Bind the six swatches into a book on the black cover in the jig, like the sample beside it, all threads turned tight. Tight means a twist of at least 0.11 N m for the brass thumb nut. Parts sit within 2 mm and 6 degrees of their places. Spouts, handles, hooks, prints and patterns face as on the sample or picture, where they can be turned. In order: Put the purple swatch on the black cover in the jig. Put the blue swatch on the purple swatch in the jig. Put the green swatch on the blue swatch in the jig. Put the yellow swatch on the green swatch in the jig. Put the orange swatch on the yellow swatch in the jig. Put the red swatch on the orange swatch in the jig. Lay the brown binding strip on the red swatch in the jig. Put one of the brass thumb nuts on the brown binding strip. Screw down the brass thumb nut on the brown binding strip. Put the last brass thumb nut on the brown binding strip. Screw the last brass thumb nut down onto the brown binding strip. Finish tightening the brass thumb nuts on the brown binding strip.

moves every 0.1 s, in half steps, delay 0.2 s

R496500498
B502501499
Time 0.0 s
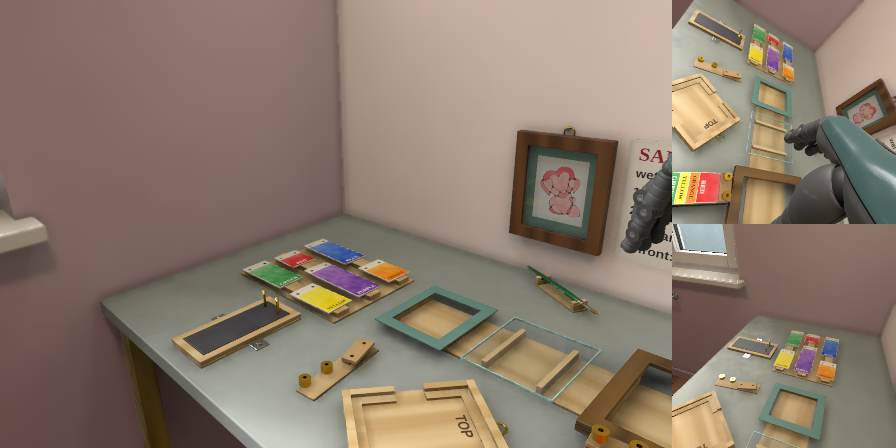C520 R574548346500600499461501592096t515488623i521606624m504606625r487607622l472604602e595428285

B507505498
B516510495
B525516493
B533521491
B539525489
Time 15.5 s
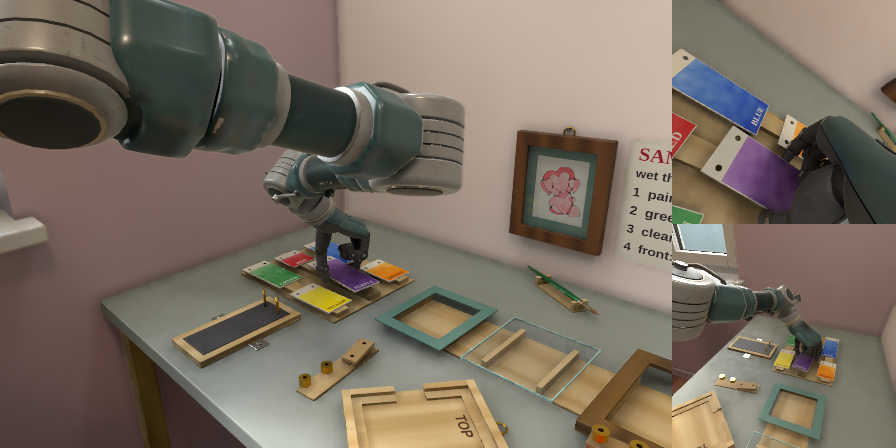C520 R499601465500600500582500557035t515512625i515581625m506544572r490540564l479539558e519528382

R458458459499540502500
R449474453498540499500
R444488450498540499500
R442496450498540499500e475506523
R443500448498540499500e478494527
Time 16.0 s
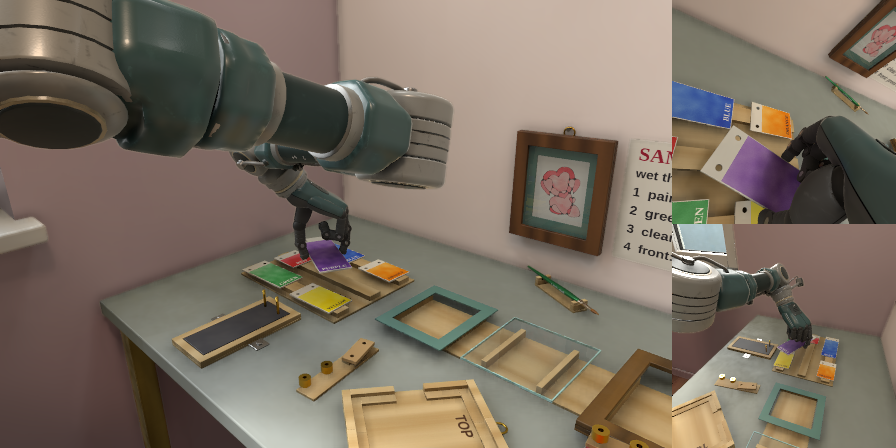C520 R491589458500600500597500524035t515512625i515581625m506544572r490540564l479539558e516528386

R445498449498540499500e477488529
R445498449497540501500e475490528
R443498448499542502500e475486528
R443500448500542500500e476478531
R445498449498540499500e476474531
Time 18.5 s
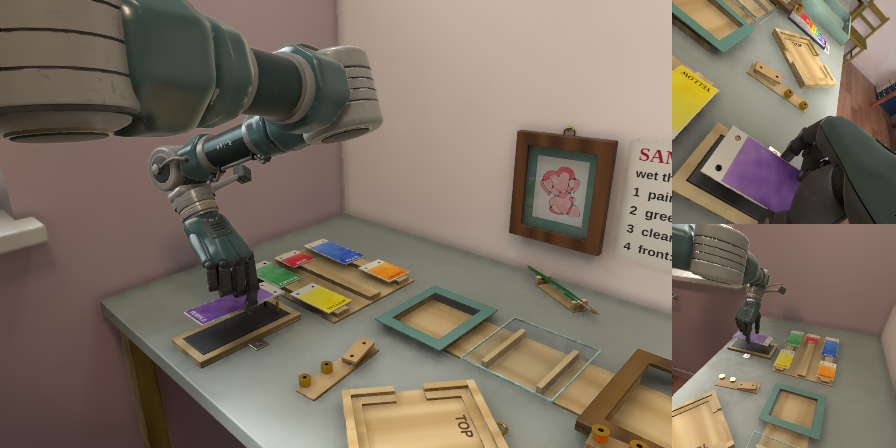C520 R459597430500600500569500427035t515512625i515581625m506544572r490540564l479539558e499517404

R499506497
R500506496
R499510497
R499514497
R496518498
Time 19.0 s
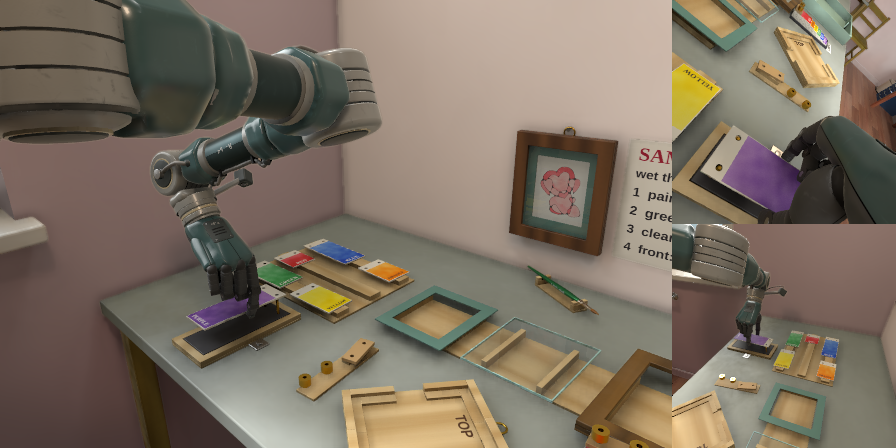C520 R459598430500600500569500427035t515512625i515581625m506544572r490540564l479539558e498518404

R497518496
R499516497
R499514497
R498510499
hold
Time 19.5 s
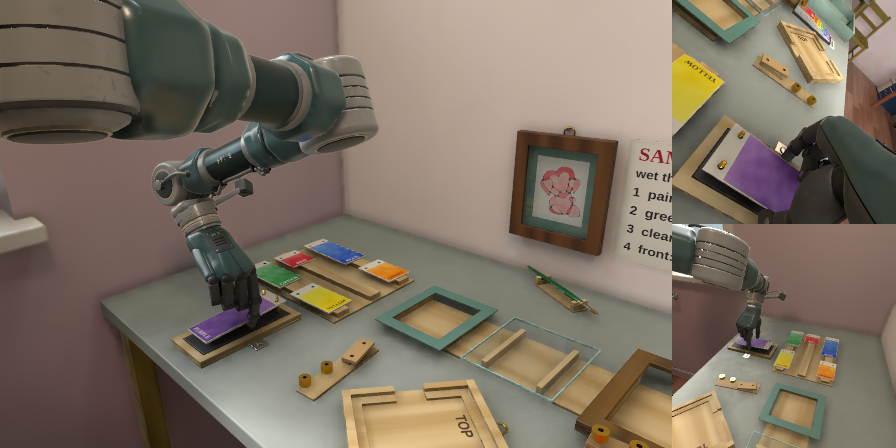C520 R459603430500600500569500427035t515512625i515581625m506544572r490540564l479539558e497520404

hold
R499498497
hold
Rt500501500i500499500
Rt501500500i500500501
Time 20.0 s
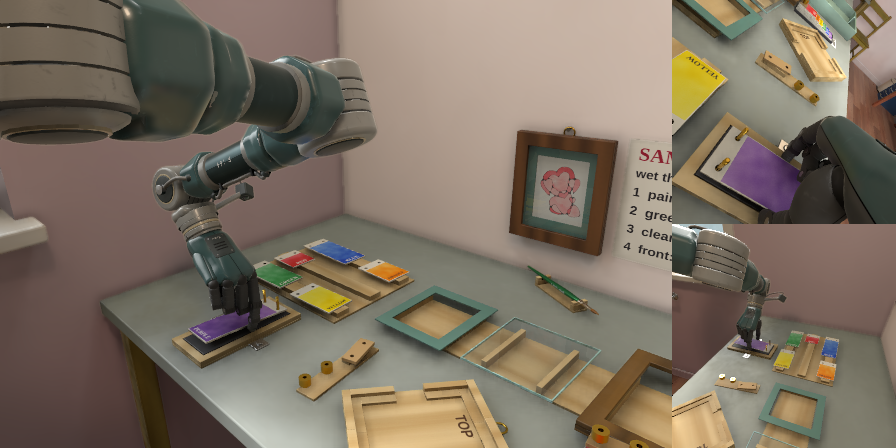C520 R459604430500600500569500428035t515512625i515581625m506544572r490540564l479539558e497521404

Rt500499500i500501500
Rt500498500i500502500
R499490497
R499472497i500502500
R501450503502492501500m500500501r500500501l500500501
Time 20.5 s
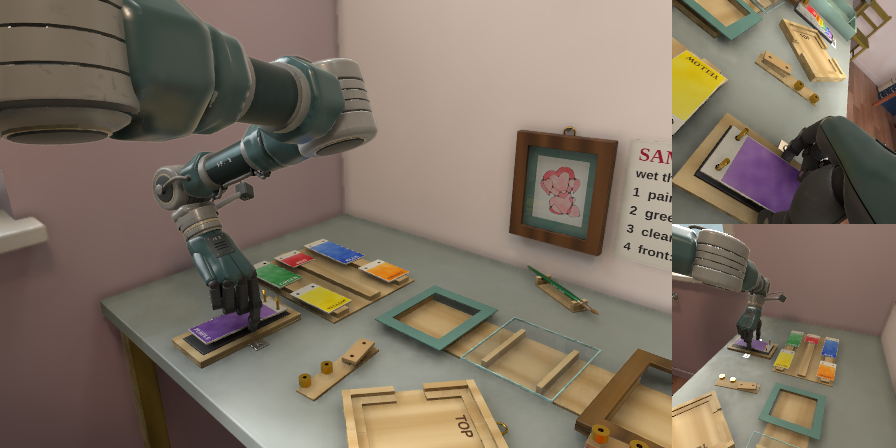C520 R459604430500600500569500428037t515511625i515582626m506544572r490540564l479539558e497521404

R505434509502476501500m500500502r500500502e513460502
R513436524500464500500e505444509
R524452547500460500500e497448512
R533472565500460500500
R538488572500460500500
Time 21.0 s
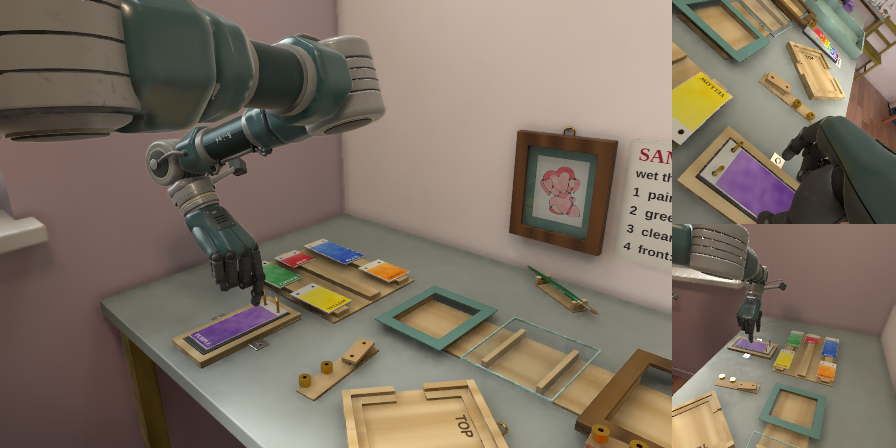C520 R460592432500600500578501438039t515510625i515584626m506543574r490540565l478539559e499513405

R539496570501460498500
R538498572503462499500
R536498571503460499500
R538498572503460499500
R538498572503460499500
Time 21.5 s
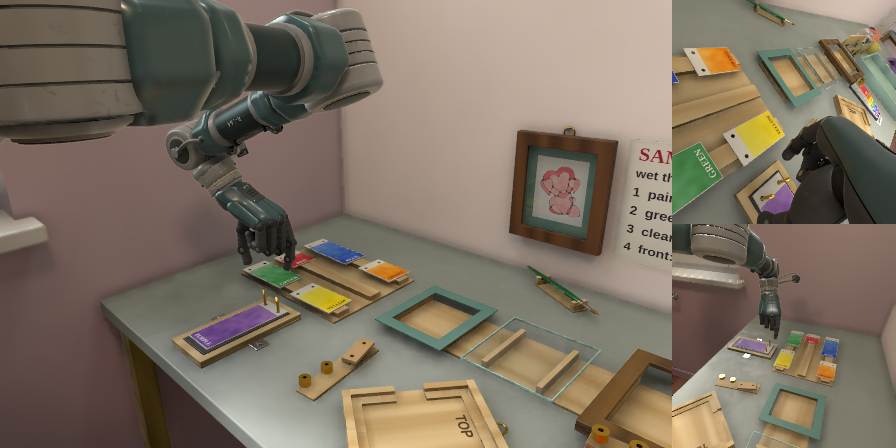C520 R470589450500600500595500468039t515510625i515584626m506544574r490540566l478539559e499507406

R538498572502460501500
R536498573502460501500
R538498572503460499500
R538498572503460499500
R538500572503460499500
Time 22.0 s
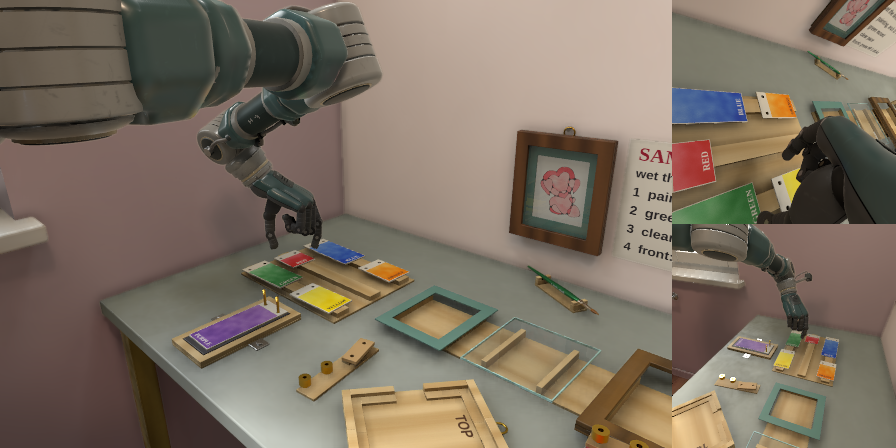C520 R480589469499600499600501503039t515510625i515584626m506544574r490540566l478539559e498506406

R536502571502460501500
R536506571504460502500
R534516568504460500500
R531534560504460500500
R521548544503462499500
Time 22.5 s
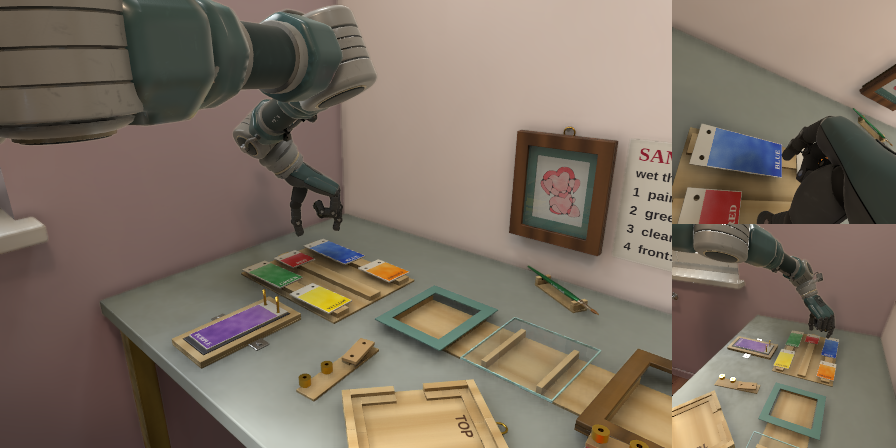C520 R490589488500600499593501537039t515510625i515584626m506544574r490540566l478539559e496507407

R513550524502462501500
R503538508502468501500
R501518498
R497504496
hold
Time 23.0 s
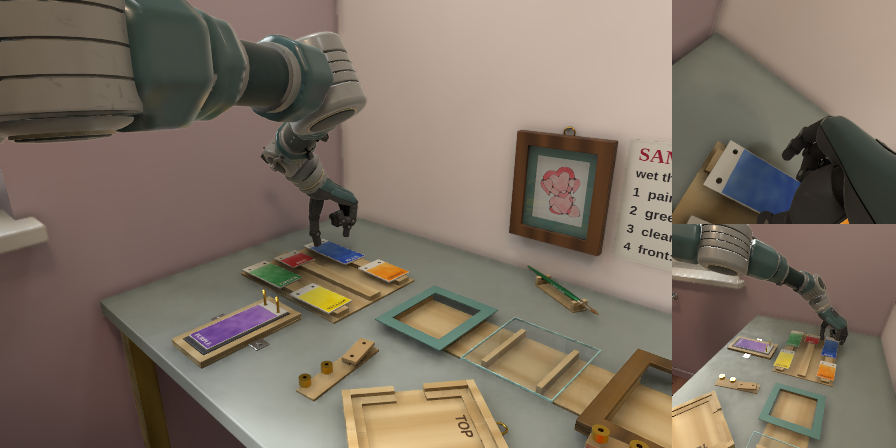C520 R496600498500600499576501565039t515510625i515584626m506544574r490540566l478539559e494514408

hold
hold
R500508496
R500518496
R500524496
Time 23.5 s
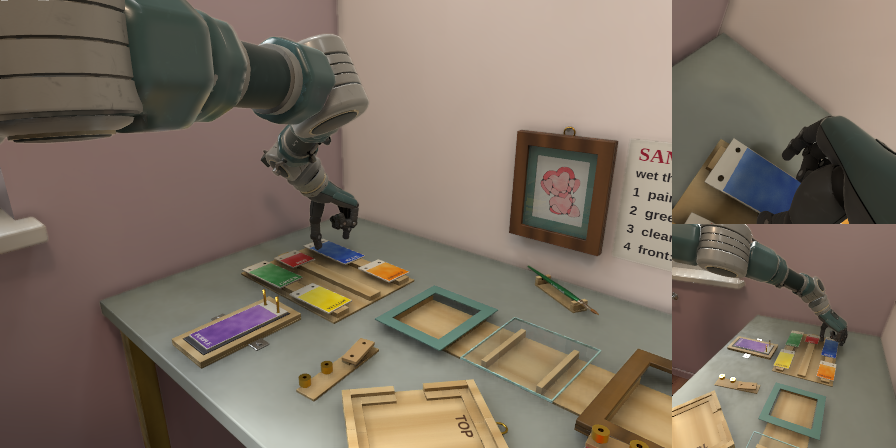C520 R495600498500600500575500566039t515510625i515584626m506544574r490540566l478539559e494514407

R499518497
R500514496
R499508497
R497504496
hold
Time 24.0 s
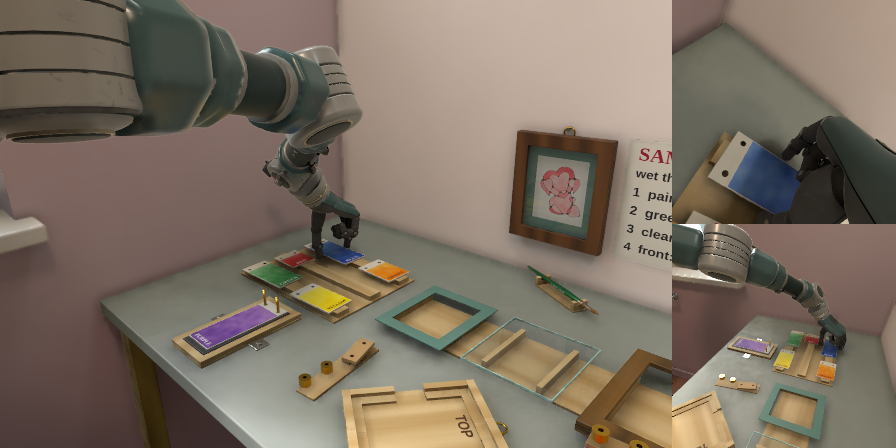C520 R496606498500600499575501566039t515510625i515584626m506544574r490540566l478539559e492518408

hold
Rt500502500i500498500
Rt500504500i500496500
Ri500496500
Rt500504500i500496500
Rt500501500i500499500
Rm500500499r500500499
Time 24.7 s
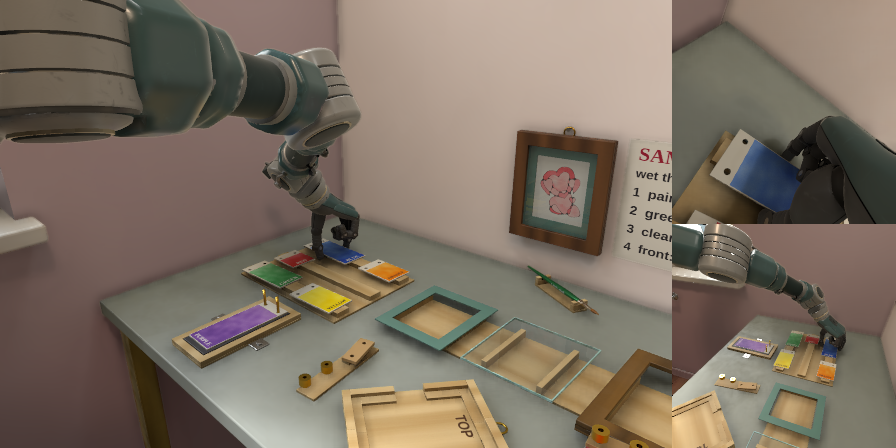C520 R496606498500600500575500566035t515512625i515581626m506544574r490540566l478539559e492518408

Rl501500499
Ri500498500m500500498
hold
Rr500501499
Rt500502500
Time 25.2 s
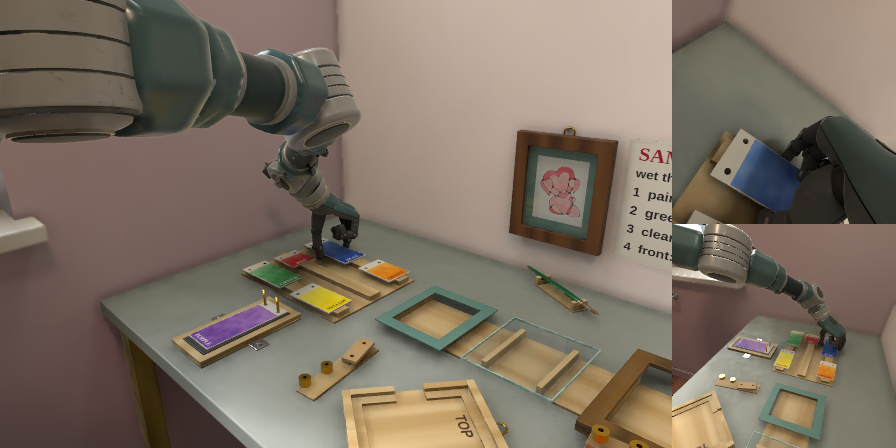C520 R496606498500600500575500566035t515512625i515581626m506544573r490540565l479539558e492518408

hold
R499488497500508500500
R498472495500522500500
R494450490500534500500
R489432481500540500500
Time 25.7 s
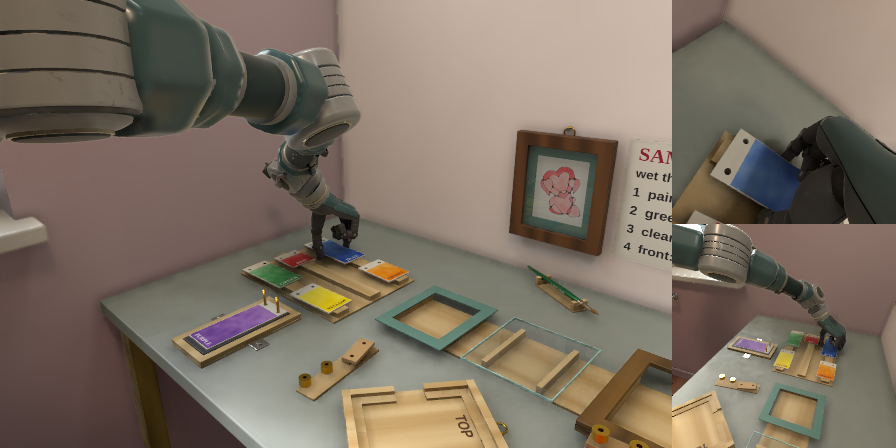C520 R496606498500600499576500565035t515512625i515580626m506544572r491541564l479539558e491518408

R482428464500540500500
R474440445498540499500
R465460430498540499500
R458480422497540501500
R456492416497540501500
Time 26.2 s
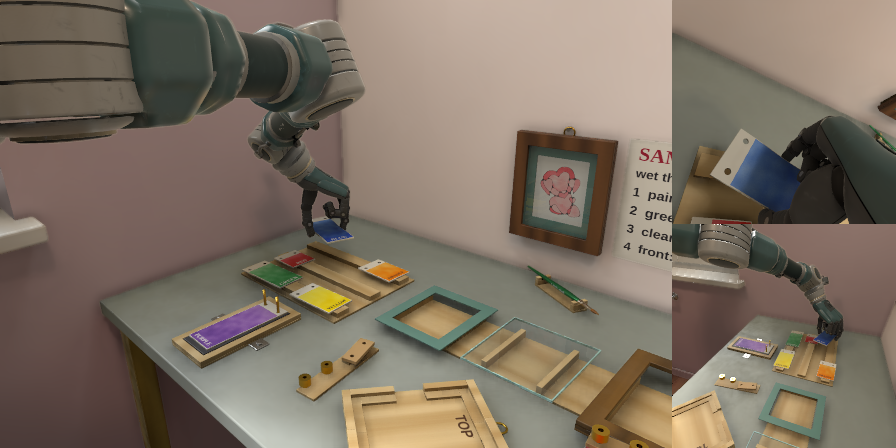C520 R493591492500600501593500537035t515512625i515580626m506544572r491541564l479539558e494509408

R456500416497540501500
R456500416498540499500
R456500416497540501500
R454500415497540501500
R454502415497540501500
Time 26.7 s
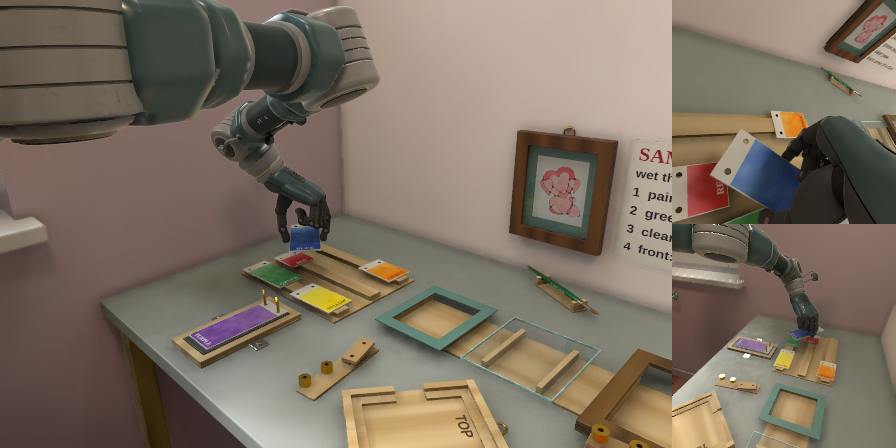C520 R482589472500600501600500503035t515512625i515580626m506544572r491541564l479539558e498507406

R454502415497540501500
R456500416497540501500
R456500416497542501500
R456502416497542501500
R456510416497540501500e496498503
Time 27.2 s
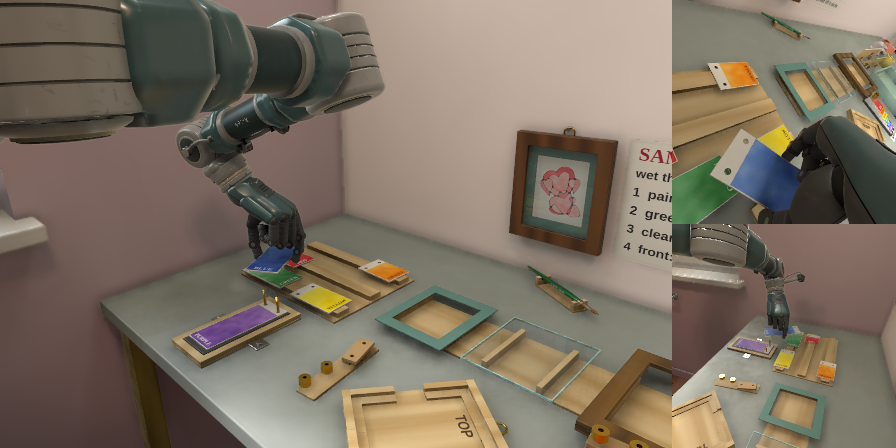C520 R471589452500600501595500469035t515512625i515580626m506544572r491541564l479539558e499509405

R459520420497540501500e494502504
R465530436498540499500e492514503
R478540458497542501500
R487534480499532502500
R495518491499516502500
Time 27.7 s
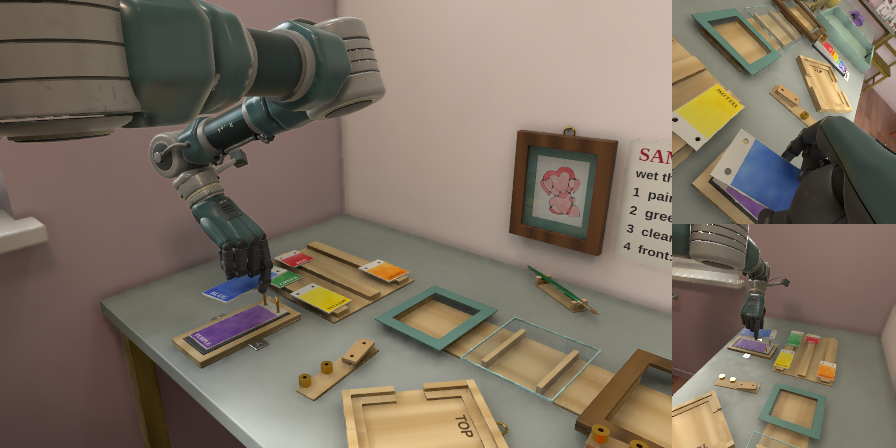C520 R461592433500600501579500438035t515512625i515580626m506544572r491541564l479539558e499511405

R497504496500504500500
hold
hold
R499504497
R500508500500498500500
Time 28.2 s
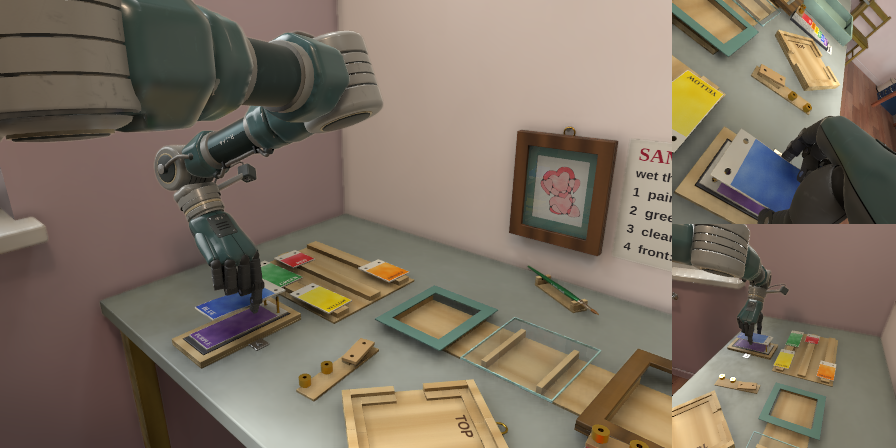C520 R460597431500600500569500427035t515512625i515580626m506544572r491541564l479539558e499514405

R501510498
R499508497
R500506496
R499506497
R499510497
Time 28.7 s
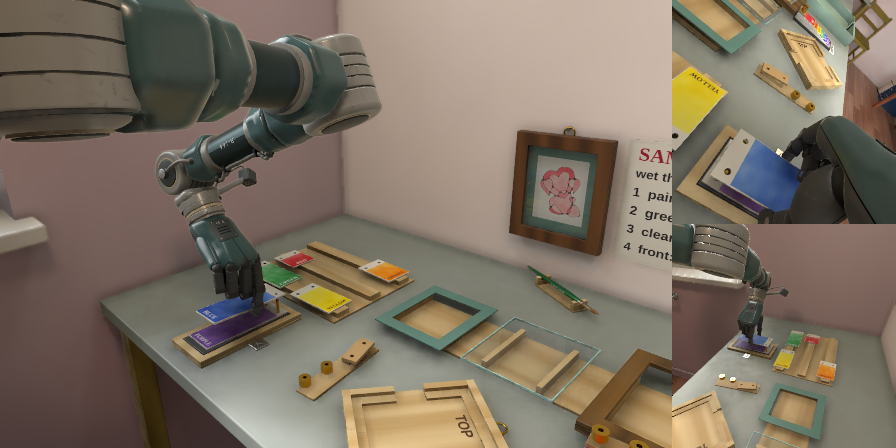C520 R460599431500600500569500428035t515512625i515580626m506544572r491541564l479539558e498514405

R499512497
R499514497
R498514499
R498514499
R499512497
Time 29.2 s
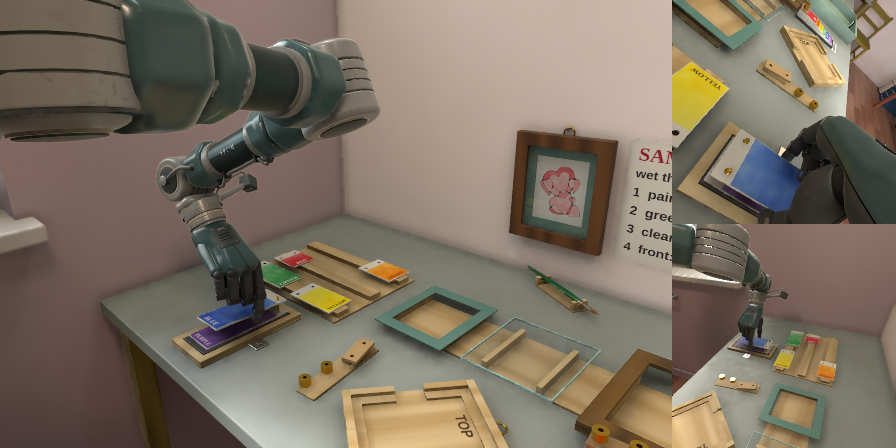C520 R461601431500600500569500428035t515512625i515580626m506544572r491541564l479539558e498516405

R499508497
hold
hold
hold
Rt500501500i500499500
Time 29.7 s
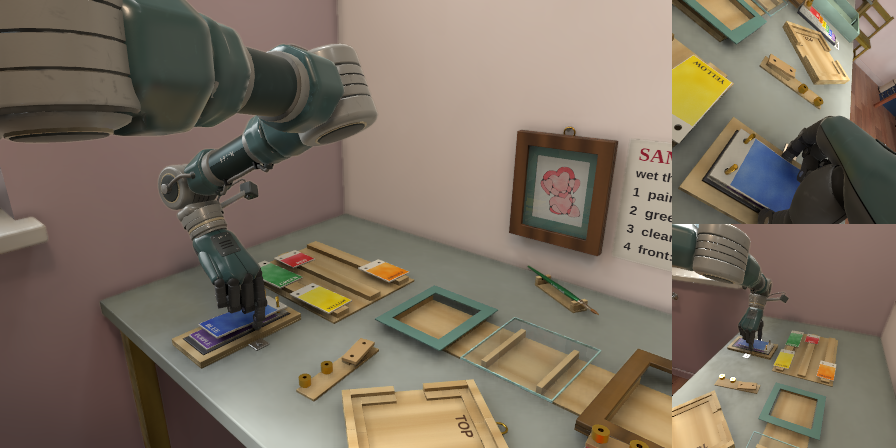C520 R461604431500600500569500428035t515512625i515580626m506544572r491541564l479539558e497517405

Rt501500500i500499500
Rt500499500i500501500
Rt500498500i500502500
Ri500502500
hold
R499490497i500501500m500500501r500500501l500500501
R499476497i500501500m500500502
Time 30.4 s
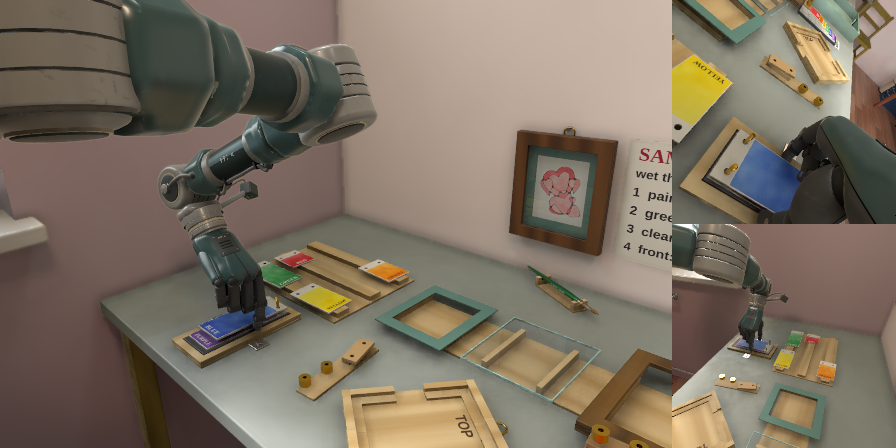C520 R461604431500600500569500428037t515510625i515582626m506544572r491541564l479539558e497517405

R499460497500492500500r500500502
R498452499500476500500
R499452506500464500500
R501454516500460500500
R504464529500458500500
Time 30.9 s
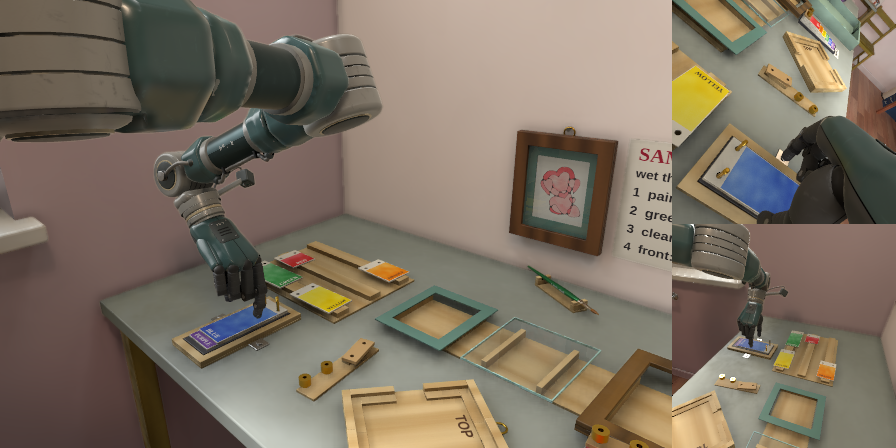C520 R461598431500600500574500433038t515510625i515583626m506544574r491541566l479539559e499514405

R504474538501458498500
R505484545501458498500
R504490546502460501500
R505494549502460501500
R505496549503460499500
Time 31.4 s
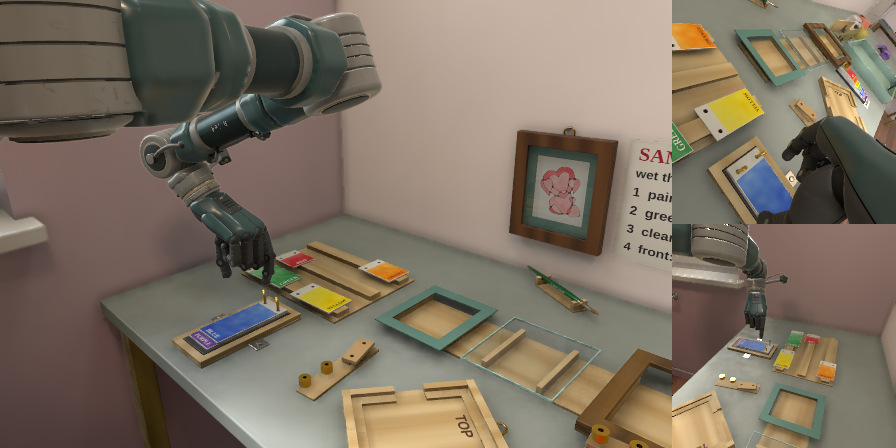C520 R462590439500600500593500464038t515510625i515583626m506544574r491541566l479539559e498508406

R505498549501458498500e493482505
R505498549502458501500
R505498549502460501500
R508498548503460499500
R506500547503460499500
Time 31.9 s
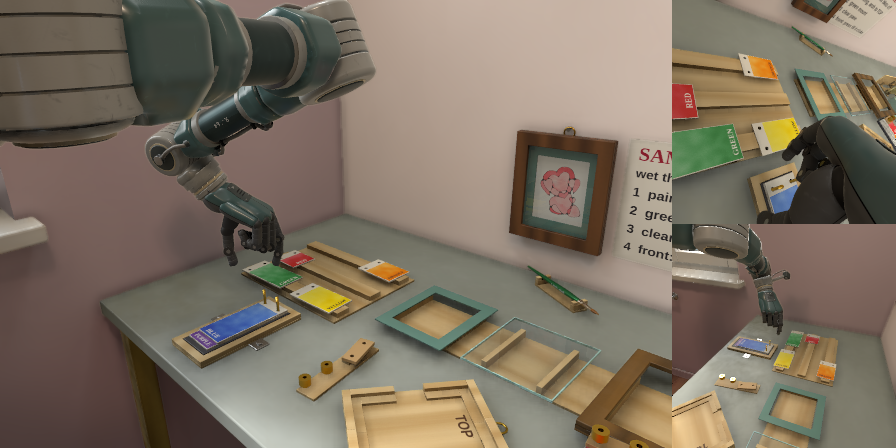C520 R463589452500600500600500499038t515510625i515583626m506544574r491541566l479539559e496505407

R505502549502458501500
R506508547502460501500
R505514545503460499500
R505524540503460499500
R504532533502458501500
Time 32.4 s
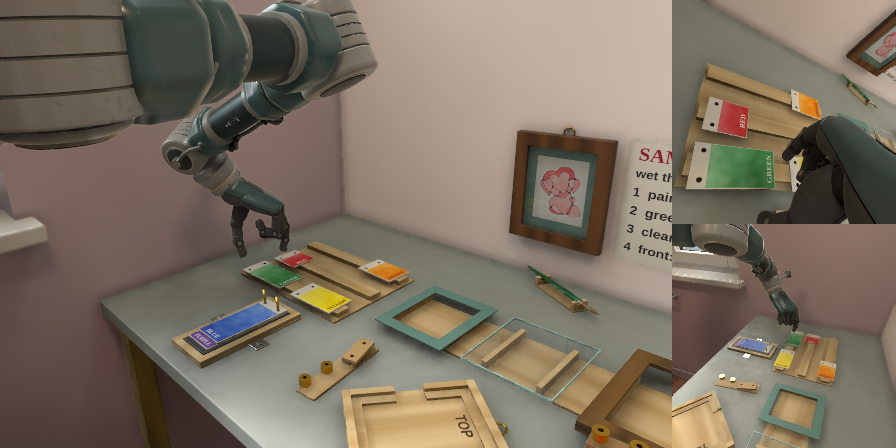C520 R465590465500600500594500534038t515510625i515583626m506544574r491541566l479539559e497504407

R503538521502458501500
R501540512502460501500
R498532504503468499500
R498516499
hold
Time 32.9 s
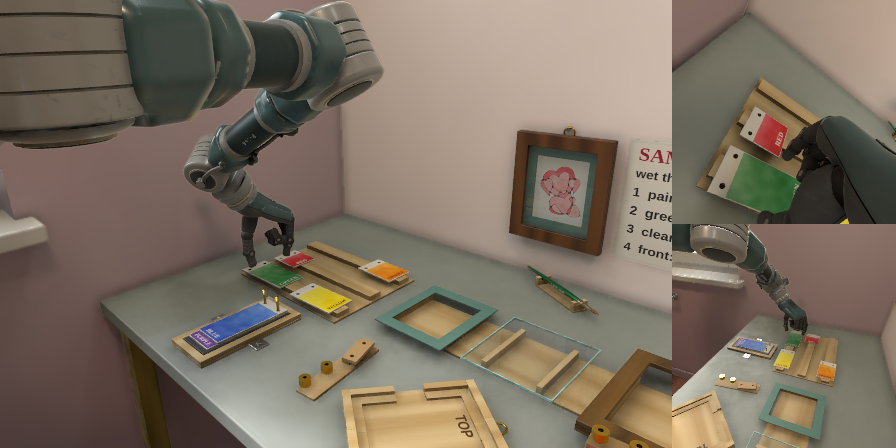C520 R466598473500600500576501565038t515510625i515583626m506544574r491541566l479539559e498507406

R499498497500500500500
R499498497
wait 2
R498506499
R500516500500498500500
R500522500
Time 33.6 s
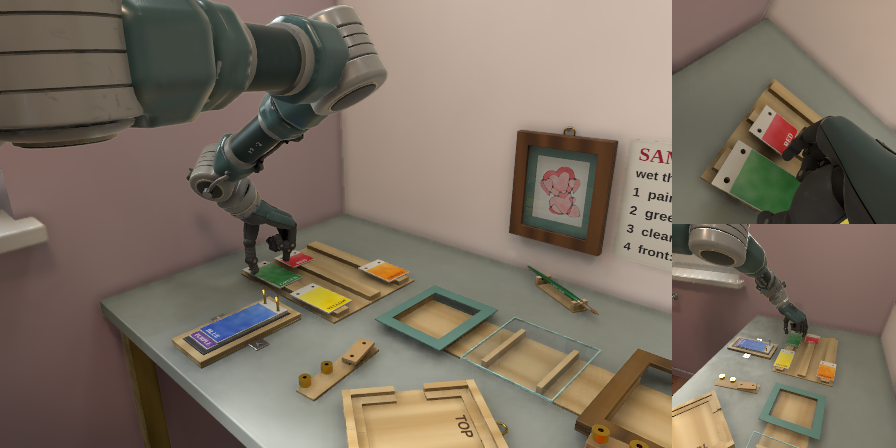C520 R466601473500600500571500571038t515510625i515583626m506544574r491541566l479539559e499507406

R498518499
R497514496
R499510497
hold
hold
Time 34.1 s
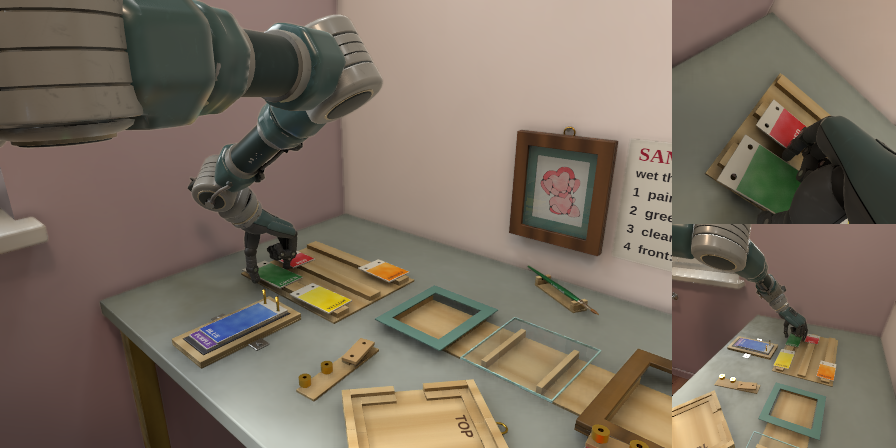C520 R466605473500600500570500572038t515510625i515583626m506544574r491541566l479539559e498510406

hold
Rt500504500i500496500
hold
Rt500504500i500496500
Rt500501500i500499500
Rm500500499r499500499
Rl500500499
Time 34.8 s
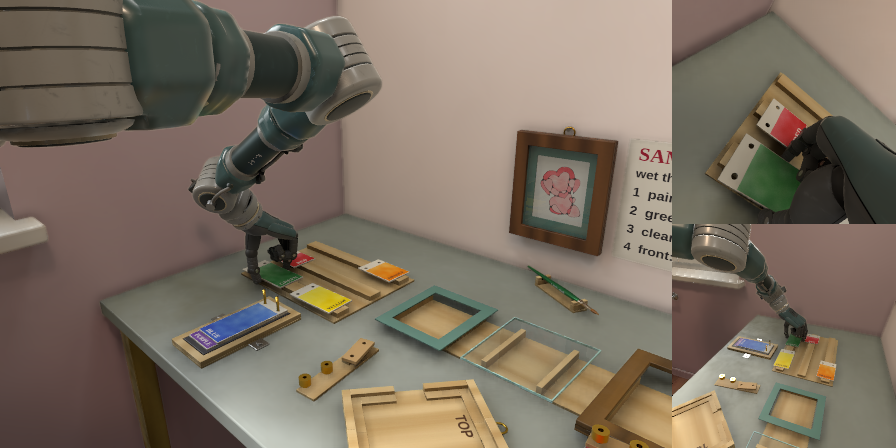C520 R466606473500600500570500571035t515512625i515581626m506544574r491541566l479539559e498510406

Ri500498500r500500498
Rm500500499
hold
R499496497500502500500
R497484496500516500500
R497468496500532500500
R496454494500540500500
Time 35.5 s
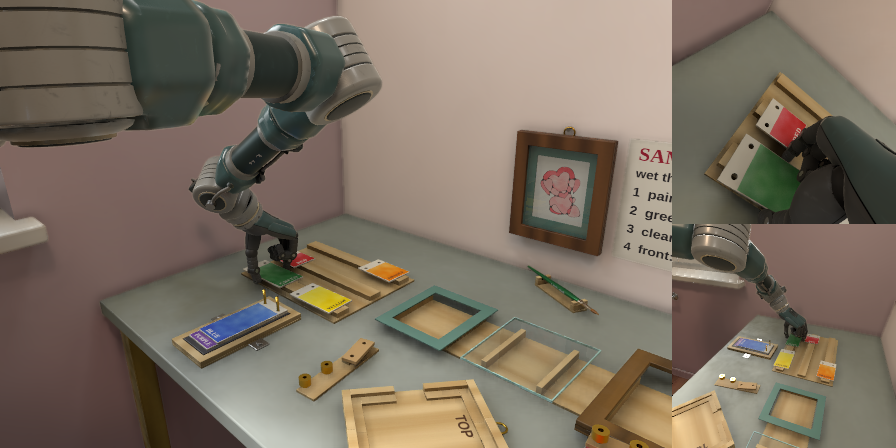C520 R467606473500600500571500571035t515512625i515581626m506544572r490541564l479539558e498510406

R497450488500542500500
R494450479500542500500
R496454471498542499500
R494462462498540499500e494482504
R493472454498540499500
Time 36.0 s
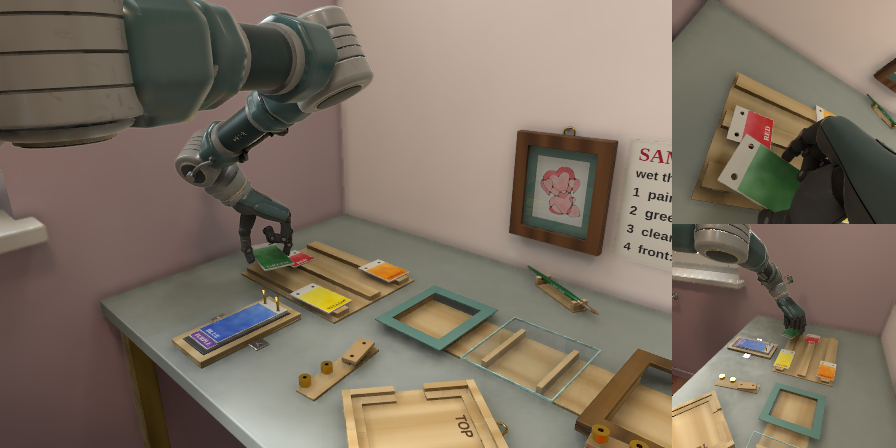C520 R466594471500600501591500542035t515512625i515581626m506544572r490541564l479539558e495507408

R493480450498540499500
R494488448498542499500
R493494446500542500500
R493498446500542500500
R493500446497542501500
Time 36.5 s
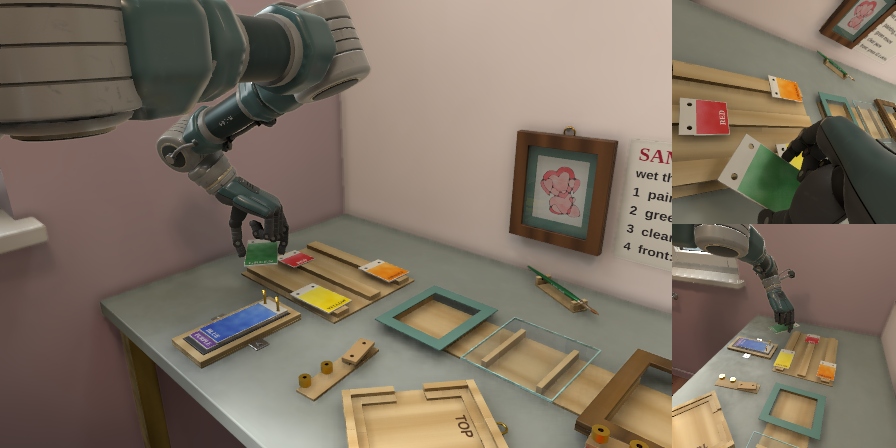C520 R465589460500600500600500507035t515512625i515581626m506544572r490541564l479539558e495505408

R493500446497542501500
R493500446498540499500
R492500447498540499500
R491504446498542499500
R492506447500542500500
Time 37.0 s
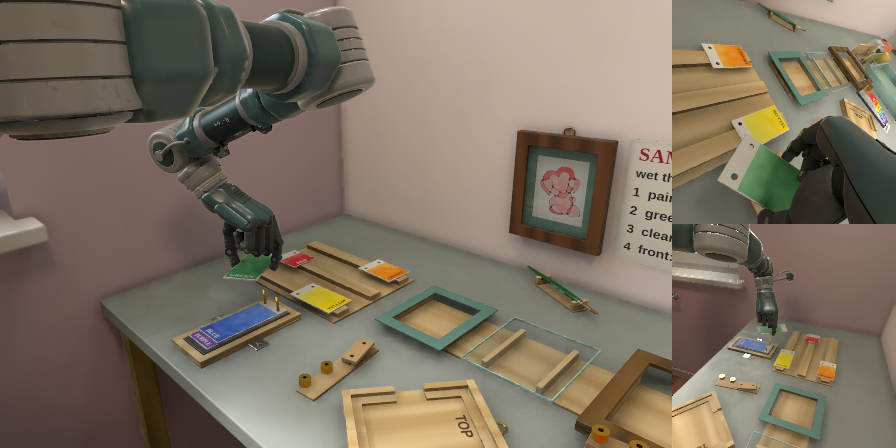C520 R463589446500600500596500471035t515512625i515581626m506544572r490541564l479539558e496507407

R494514448500542500500
R496522454499542502500
R494530466497540501500
R497532479498538499500
R496522489500526500500
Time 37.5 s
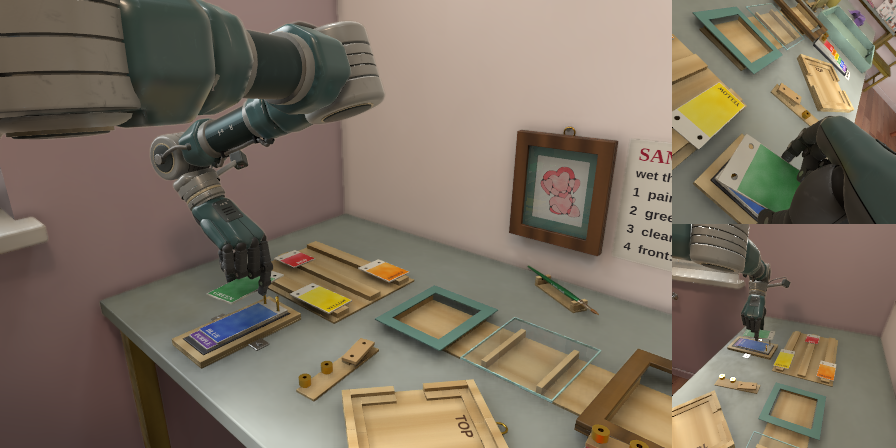C520 R462593434500600500579500438035t515512625i515581626m506544572r490541564l479539558e499511405

hold
hold
hold
R498500499
hold
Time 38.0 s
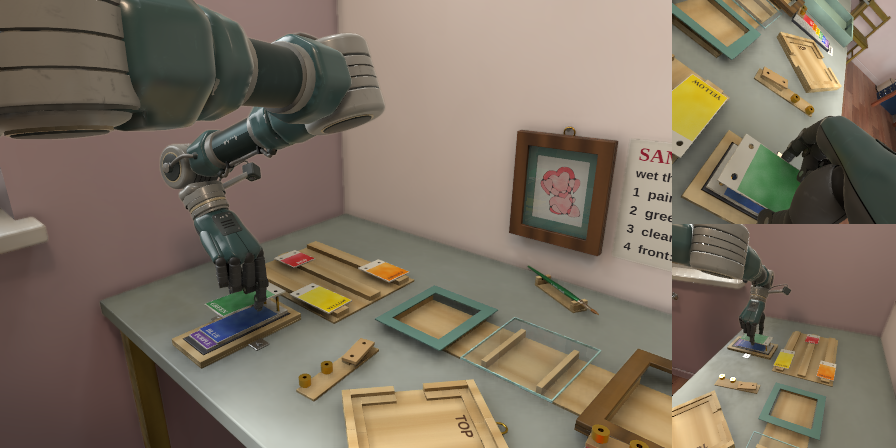C520 R462596432500600500568500427035t515512625i515581626m506544572r490541564l479539558e499514404

R501504498500498500500
R501506498
R501506498
R499506497
R500506496t499501500
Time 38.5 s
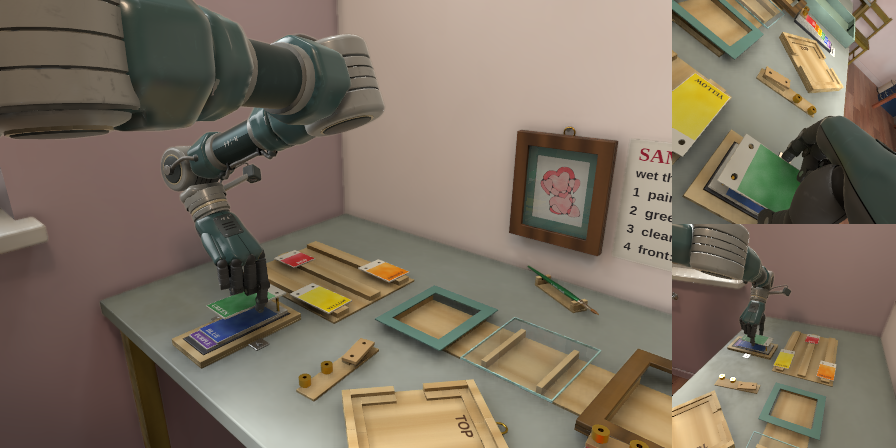C520 R462598433500600500569500428035t515512625i515581626m506544572r490541564l479539558e499514404

R499508497
R499512497
R496516498t500502500
R497516496
R498516499
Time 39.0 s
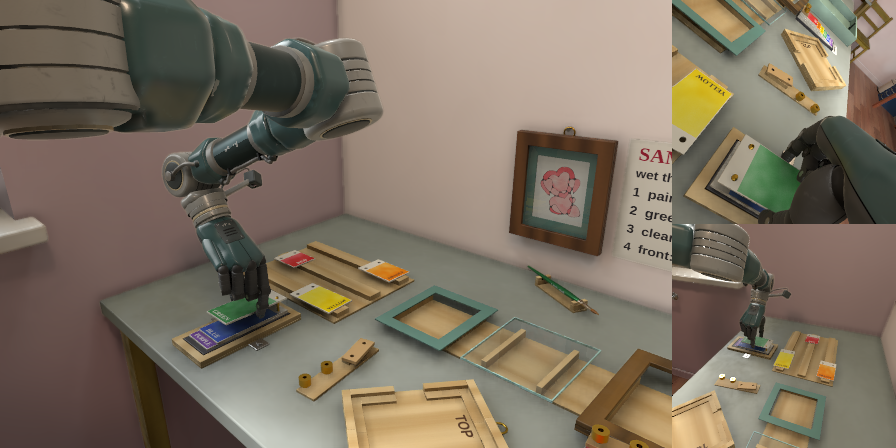C520 R462600432500600500569500428036t515512625i515580626m506544572r490541564l479539558e499516404

R499516497
R499512497
Rt501501500
hold
hold
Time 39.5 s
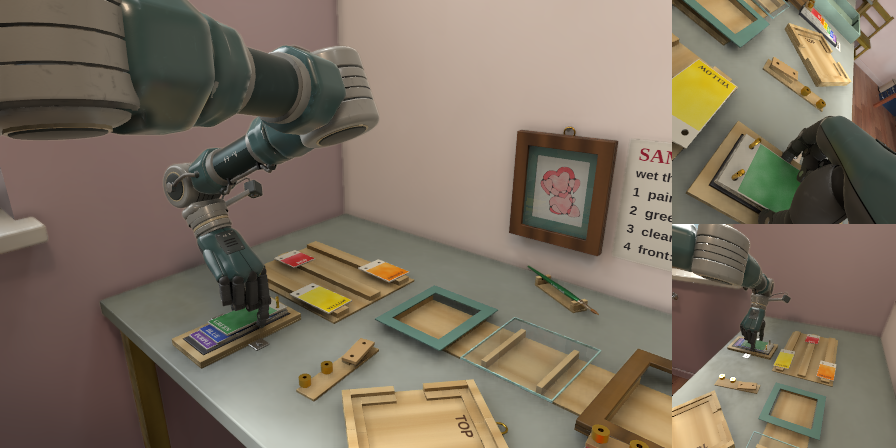C520 R462604432500600500569500428035t515512625i515581626m506544572r490541564l479539558e497518405

Rt500501500i500499500
Rt499500500i500501500
R498492499t499499500
R498478499t500498500i500502500
R499464497500490500500i500501500
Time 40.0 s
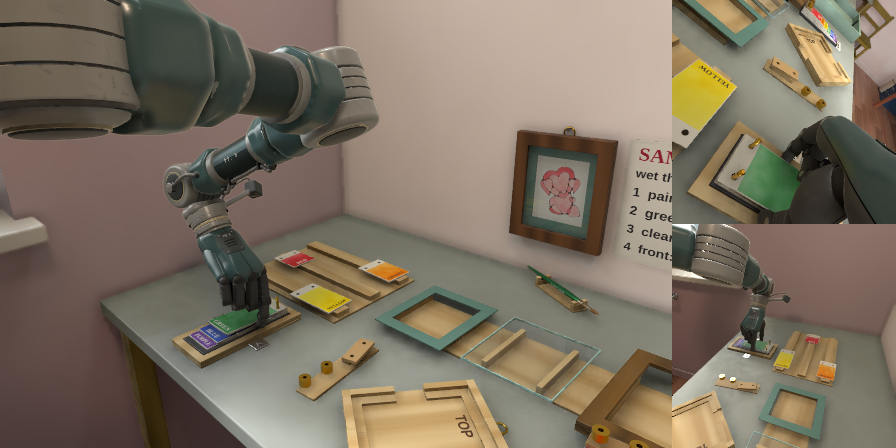C520 R462604432500600500569500428036t515511625i515581626m506544572r490541564l479539558e497518405

R499458497500476500500t500499500i500502500
R501458498501464498500m500500501r500500501l500500501
R505460503501458498500e512468499
R515464505500458500500m500500502r500500502e515468496
R526472510500458500500
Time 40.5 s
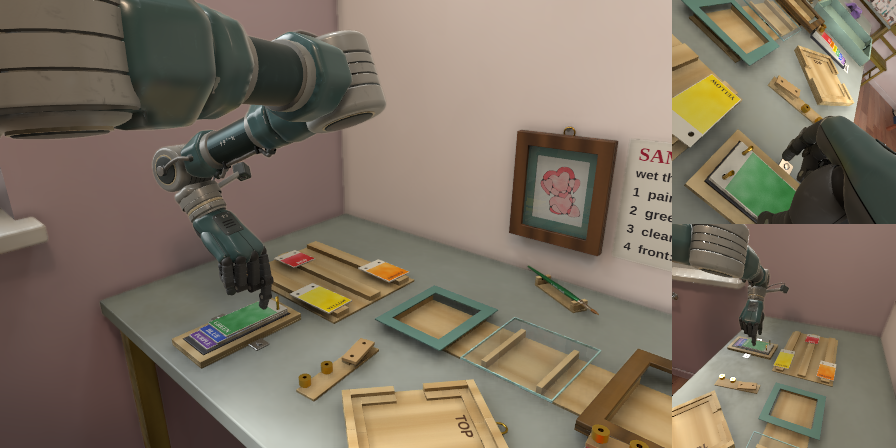C520 R462595433500600500581500441039t515510625i515583626m506544573r490541565l479539559e499513404

R531478515500460500500
R533486518501460498500
R533490518503458499500
R536494518502458501500
R536496518500458500500
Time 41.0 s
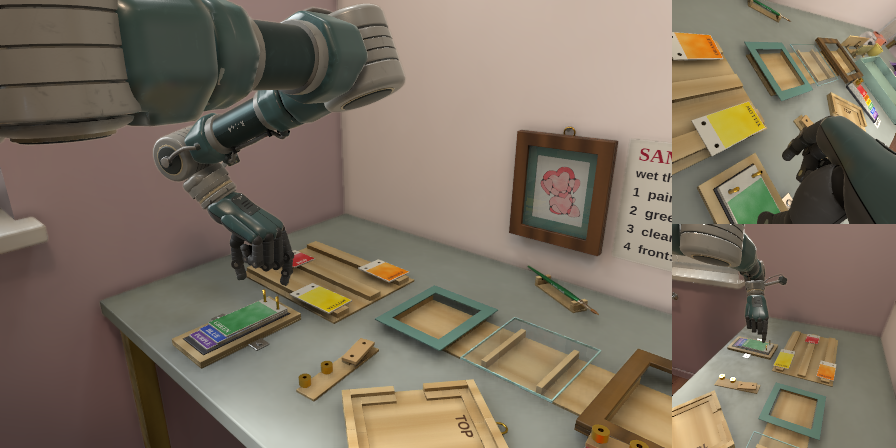C520 R469589437500600500597500474039t515510625i515583626m506544574r490541566l479539559e504507402

R536498518501460498500
R535500519503460499500
R535500519502460501500
R535502519502458501500
R536506518501458498500
